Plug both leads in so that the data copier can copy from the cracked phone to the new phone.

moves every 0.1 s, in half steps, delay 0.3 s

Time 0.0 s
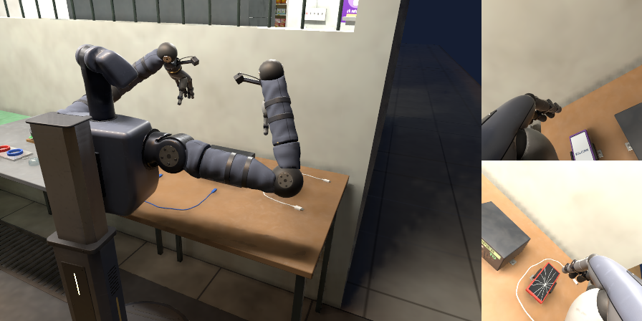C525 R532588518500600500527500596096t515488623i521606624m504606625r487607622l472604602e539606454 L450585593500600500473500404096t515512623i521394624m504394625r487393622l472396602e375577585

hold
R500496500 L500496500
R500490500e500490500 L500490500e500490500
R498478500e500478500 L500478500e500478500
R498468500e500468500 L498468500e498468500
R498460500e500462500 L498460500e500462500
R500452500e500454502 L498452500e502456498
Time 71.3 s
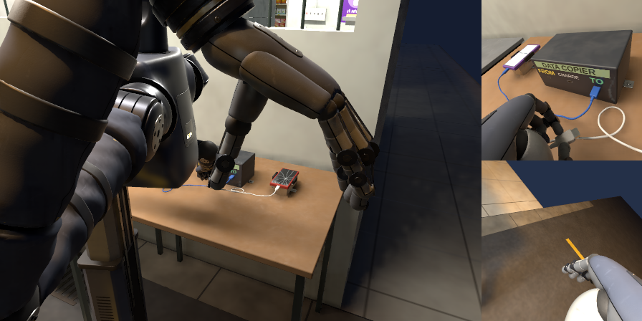C525 R516534316500600500600500494096t515488623i521606624m504606625r487607622l472604602e455553295 L485650531528595514545500410004t519467607i518441608m507455563r490457556l478458551e405593511

L456512554500462500500e500506484
L460516558500462500500
L462518562500464502500t500480488i505521486
L466518562500464502500
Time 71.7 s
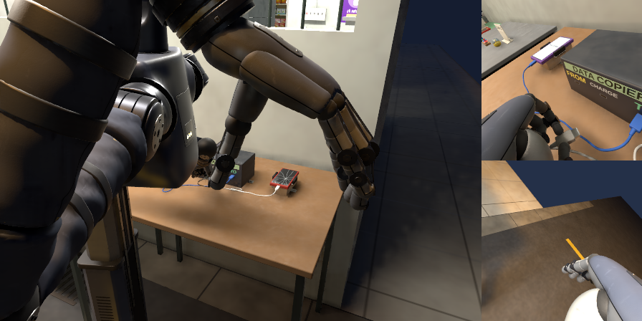C525 R516534316500600500600500494096t515488623i521606624m504606625r487607622l472604602e455553295 L475651542523595521568500427004t519467607i518441608m507455563r490457556l478458551e403590509

L468518562500464500500e520522504
L478518560502472500500e522520516
L496516556502484500500e526520524
L506510540500492500500e522516520
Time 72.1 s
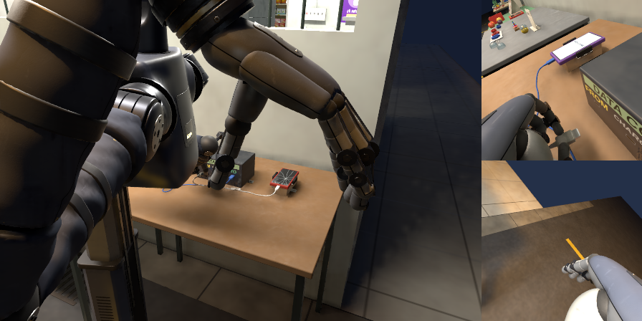C525 R516534316500600500600500494096t515488623i521606624m504606625r487607622l472604602e455553295 L466655555516595526586500449004t518467607i518441609m507455563r490457556l478458551e405594507

L504504518
hold
hold
hold
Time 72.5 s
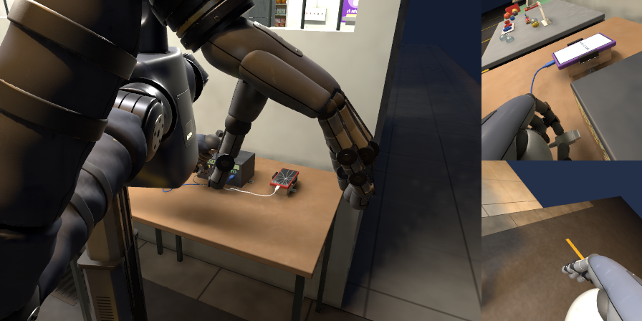C525 R516534316500600500600500494096t515488623i521606624m504606625r487607622l472604602e455553295 L465658566513595528591499459004t517467607i518441609m507455563r490457556l478458551e410598511

hold
L502500504500496502500
L504498508500490502500
L508498512500492500500
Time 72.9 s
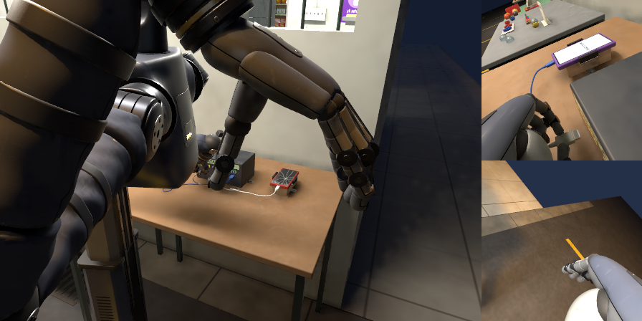C525 R516534316500600500600500494096t515488623i521606624m504606625r487607622l472604602e455553295 L465658566513595528591500459004t517467607i518441609m507455563r490457556l478458551e410598511

L508498512500496500500
L504500510i505521484
L504500508
L504500506
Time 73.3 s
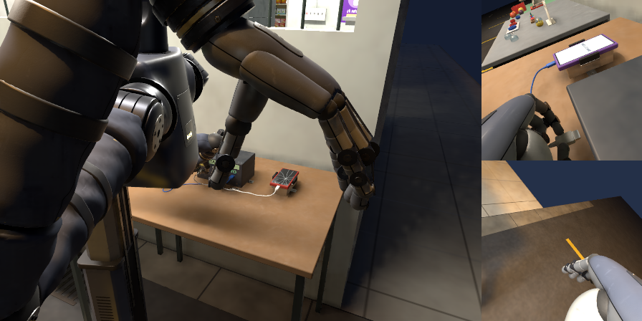C525 R516534316500600500600500494096t515488623i521606624m504606625r487607622l472604602e455553295 L466658568511595528593500463004t517467607i518441609m507455563r490457556l478458551e412600512

L502500506
L502500506
hold
L502500504
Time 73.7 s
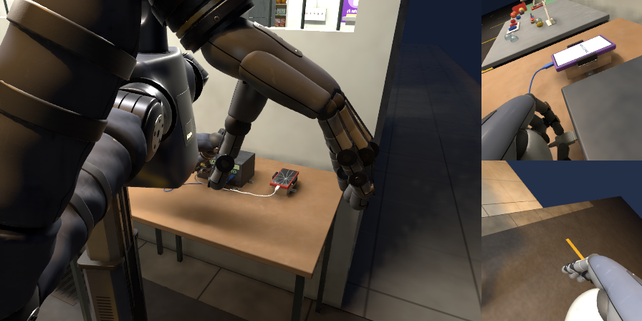C525 R516534316500600500600500494096t515488623i521606624m504606625r487607622l472604602e455553295 L467658569511595528593500464004t517467607i518441609m507455563r490457556l478458551e414601513

hold
hold
L504500506
L506500508500498500500
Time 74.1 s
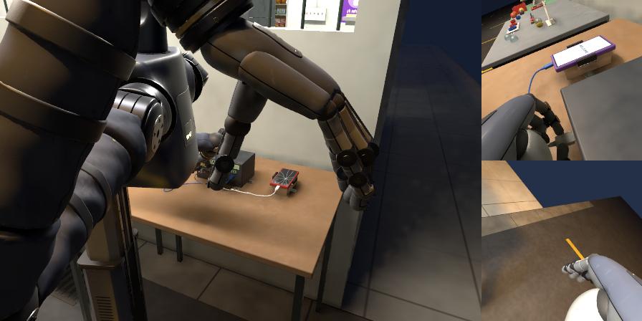C525 R516534316500600500600500494096t515488623i521606624m504606625r487607622l472604602e455553295 L467658569510595528593500464004t516467607i518441609m507455563r490457556l478458551e414601513

L508500510
L508502512500498498500
L508502512
L510502512502498500500
L510502514
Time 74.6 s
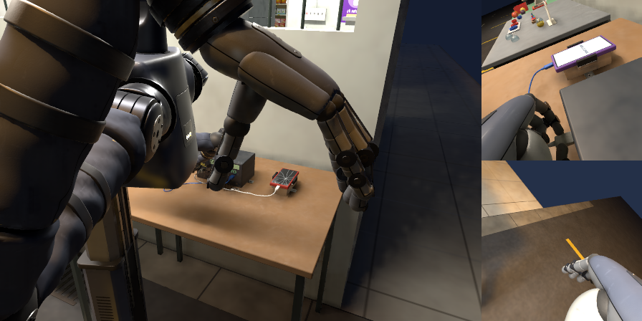C525 R516535316500600500600500494096t515488623i521606624m504606625r487607622l472604602e455553295 L467658570510595528594501465004t515467607i518441609m507455563r490457556l478458551e415602514

L510502514t505481489
L510500516500500498500
hold
L508502512500500500500
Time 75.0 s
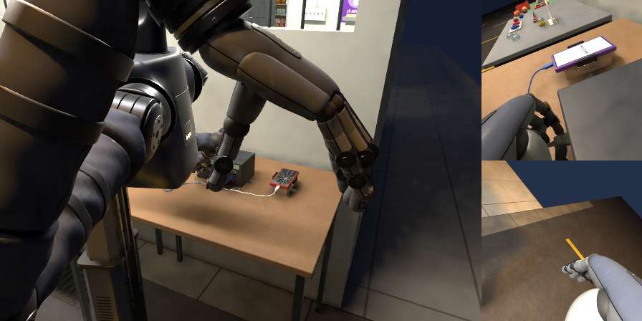C525 R516535315500600500600500494096t515488623i521606624m504606625r487607622l472604602e455553295 L467658571510595529594501467004t514467607i518441609m507455563r490457556l478458551e416602514

hold
hold
hold
L504502504500506500500t507481489
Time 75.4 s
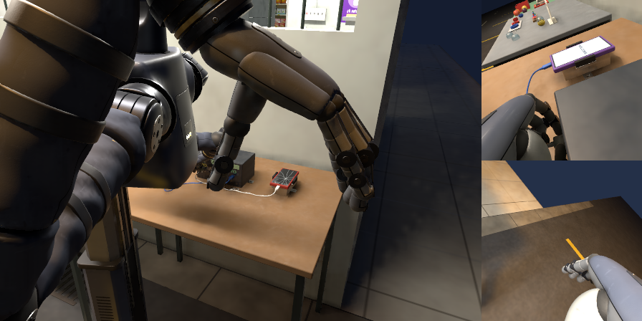C525 R516535316500600500600500494096t515488623i521606624m504606625r487607622l472604602e455553295 L468658572510595529594500467004t514467607i518441609m507455563r490457556l478458551e416603515

L502500500500514500500e482482504
L500502496500518500500
L498500492500516500500
hold
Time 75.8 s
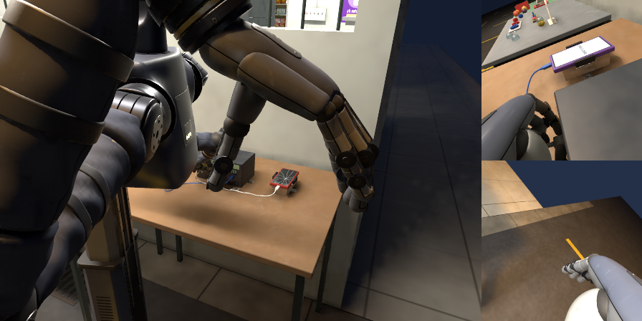C525 R516535316500600500600500494096t515488623i521606624m504606625r487607622l472604602e455553295 L468658572510595529594500466004t514467607i518441609m507455563r490457556l478458551e416602515

L498500496
hold
L498500496500500500500
hold
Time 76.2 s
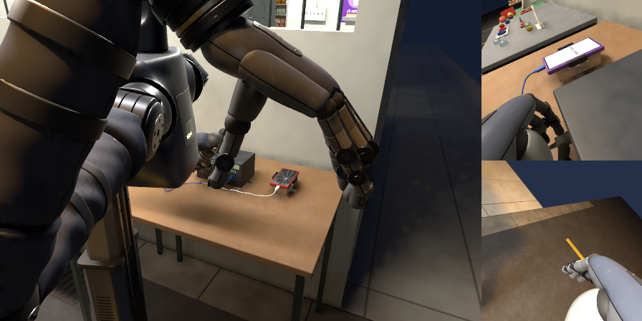C525 R516534316500600500600500494096t515488623i521606624m504606625r487607622l472604602e455553295 L468658571513595528590500456004t518468607i518441609m507455563r490457556l478458551e412599515

hold
L500500500t501489495i502511493
L500502502t500499500i500501500
L500500502t500502500i500499500
L500496500t500503500i500497500
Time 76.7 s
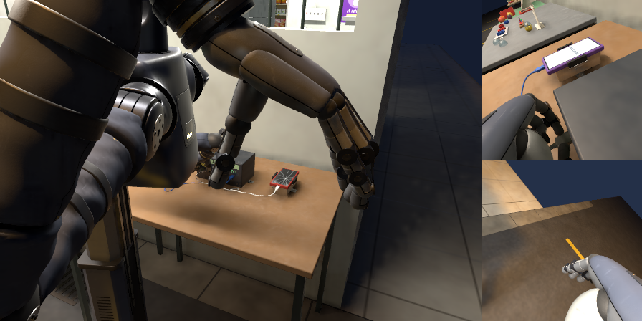C525 R516534316500600500600500494096t515488623i521606624m504606625r487607622l472604602e455553295 L468658571513595528590500456004t518468607i518442609m507455563r490457556l478458551e412599515

L498476494t501505501i500496499
L500452484500502500500t500507500i499491499m500501503r500501502l500501501e484484500
L516438466500506500500m500501506r500503503l501503503e490486506
L536438450500510500500t499502499m500500507r500501505l500501504e502498510
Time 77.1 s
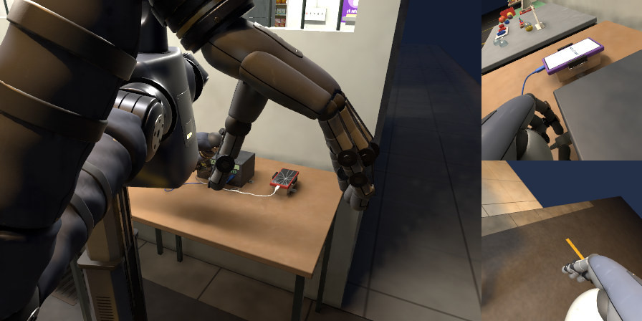C525 R516534316500600500600500494096t515488623i521606624m504606625r487607622l472604602e455553295 L468658571513595528590500456007t518470607i518440609m507455563r490457556l478458551e412599515

L556452444500514500500t499500499m500500506r500501503l500501503e520514516
L570466442500516500500m499500506r500499505l500499504e538532508
L572474444500518500500r500501505l501501505e564580432
L570474444500516500500r500501505e585606368
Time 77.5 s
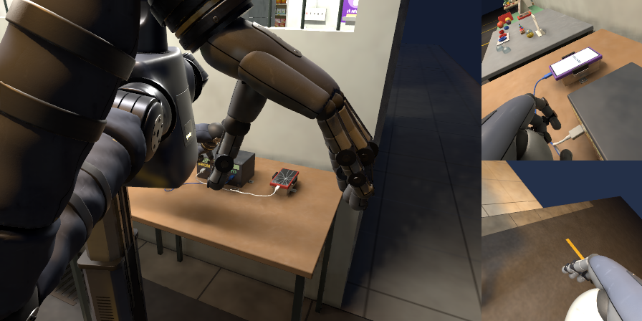C525 R516535316500600500600500494096t515488623i521606624m504606625r487607622l472604602e455553295 L473644562515595527587500451017t518476607i517431608m507456569r490459560l478460554e410597515

L568472440500516500500m500500501e597590364
L572470438500518500500e596560390
L572472440500518500500e588540414
L570476444500516500500e580526430
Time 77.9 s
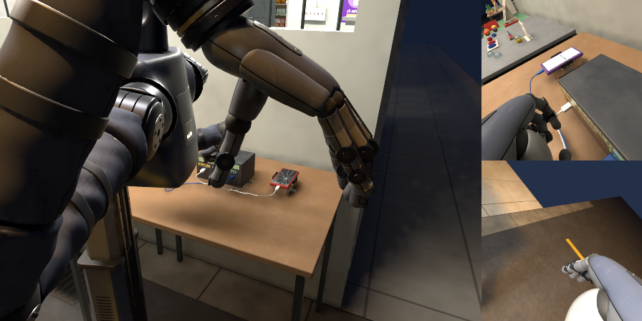C525 R516534316500600500600500494096t515488623i521606624m504606625r487607622l472604602e455553295 L488638550518595525581500441017t517475607i517431608m506456574r490460565l479461559e423612503

L560478452500514500500e566516444
L548482462500512500500e550510458
L528488476e528506476
L510496490
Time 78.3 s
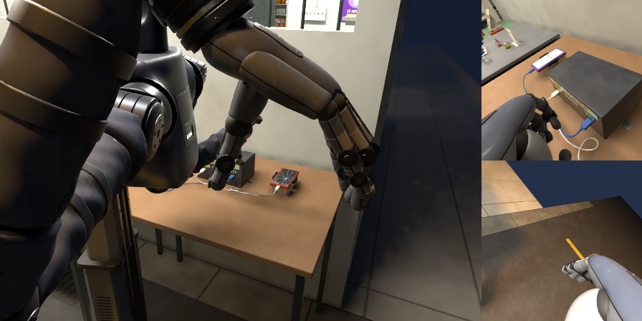C525 R516534316500600500600500494096t515488623i521606624m504606625r487607622l472604602e455553295 L503632537521595522572500431017t517475607i517431608m506457574r490460566l479461559e443622483

hold
hold
hold
hold
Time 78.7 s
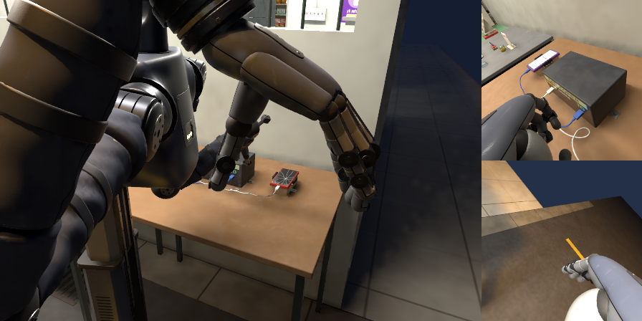C525 R516535316500600500600500494096t515488623i521606624m504606625r487607622l472604602e455553295 L509630532522595521570500428017t517475607i517431608m506457574r490460566l479461559e450623478

hold
hold
hold
hold
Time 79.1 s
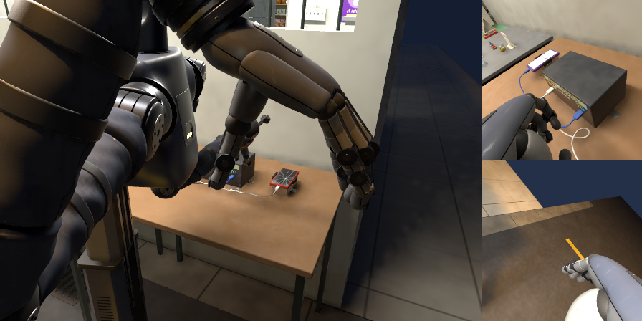C525 R516534316500600500600500494096t515488623i521606624m504606625r487607622l472604602e455553295 L509630533522595521570500428017t517475607i517431608m506457574r490460566l479461559e450623478

hold
hold
hold
hold
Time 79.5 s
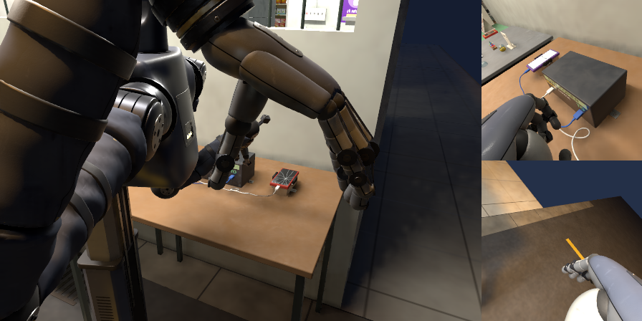C525 R516534316500600500600500494096t515488623i521606624m504606625r487607622l472604602e455553295 L508630533522595521570500428017t517475607i517431608m506457574r490460566l479461559e450623478

hold
hold
hold
hold
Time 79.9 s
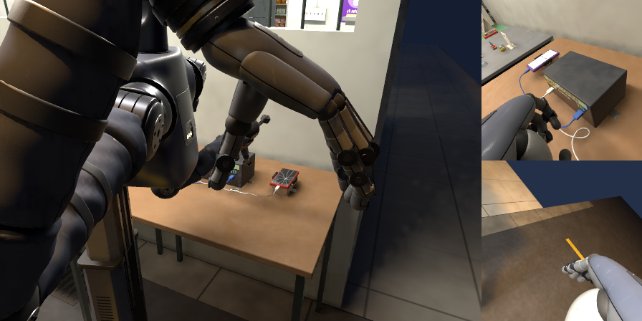C525 R516534316500600500600500494096t515488623i521606624m504606625r487607622l472604602e455553295 L509630532522595521570500428017t517475607i517431608m506457574r490460566l479461559e450623478

done
